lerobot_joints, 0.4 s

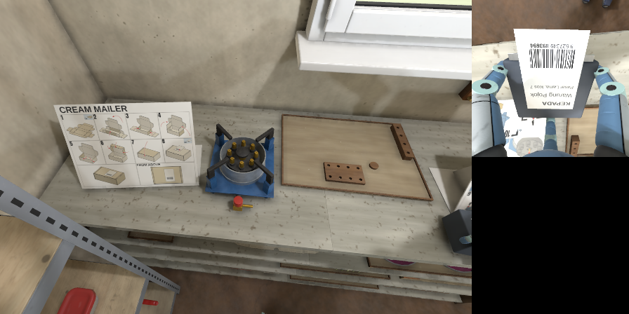R joints 38 48 77 5 50 -109, 470 -372 903, 0 0 -100, 36 93 0, 125, tips 0 -75 148, 60 41 149, -54 32 152. Torso joints 302. Base. Camera 41 233 1545, 56 20 -81, 33 -94 0
{"j1.pos": 37.7, "j2.pos": 48.0, "j3.pos": 77.1, "j4.pos": 4.8, "j5.pos": 50.2, "j6.pos": -109.3, "grip.pos": 88, "thumb_x.pos": 0.0, "thumb_y.pos": -74.9, "thumb_z.pos": 148.1, "index_x.pos": 60.4, "index_y.pos": 41.1, "index_z.pos": 148.8, "middle_x.pos": -54.2, "middle_y.pos": 32.0, "middle_z.pos": 151.8, "t1.pos": 301.9, "forward.pos": 0.0, "left.pos": 0.0, "turn_left.pos": 0.0}

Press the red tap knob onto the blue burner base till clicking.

{"j1.pos": 33.0, "j2.pos": 40.7, "j3.pos": 90.2, "j4.pos": 4.9, "j5.pos": 44.1, "j6.pos": -105.1, "grip.pos": 77, "thumb_x.pos": 0.0, "thumb_y.pos": -34.9, "thumb_z.pos": 150.9, "index_x.pos": 10.4, "index_y.pos": 5.5, "index_z.pos": 145.9, "middle_x.pos": -7.8, "middle_y.pos": 5.4, "middle_z.pos": 144.7, "t1.pos": 302.4, "forward.pos": 0.0, "left.pos": 0.0, "turn_left.pos": 0.0}
